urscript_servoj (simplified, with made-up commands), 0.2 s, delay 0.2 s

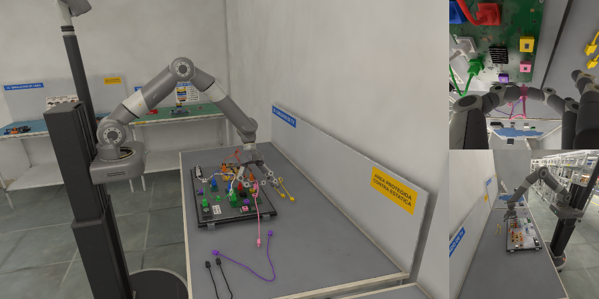R joints -7 49 -8 94 -40 49 13, 645 -96 103, -1 -40 -92, 100 -5 1, 9, tips 0 -18 157, 30 94 176, 0 15 160, -30 95 177. Torso joints 882. Base. Camera 302 -1188 739, 18 92 -36, 98 -21 -6
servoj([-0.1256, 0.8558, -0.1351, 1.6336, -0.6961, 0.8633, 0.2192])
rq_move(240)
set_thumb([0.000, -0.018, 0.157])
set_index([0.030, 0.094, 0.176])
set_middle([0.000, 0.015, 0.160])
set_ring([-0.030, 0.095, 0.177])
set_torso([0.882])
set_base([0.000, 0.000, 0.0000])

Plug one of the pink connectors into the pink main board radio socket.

servoj([-0.1372, 0.9146, -0.1297, 1.6001, -0.6863, 0.8474, 0.2447])
rq_move(255)
set_thumb([0.000, 0.003, 0.143])
set_index([0.030, 0.095, 0.176])
set_middle([0.000, -0.019, 0.135])
set_ring([-0.030, 0.095, 0.176])
set_base([0.000, 0.000, -0.0001])
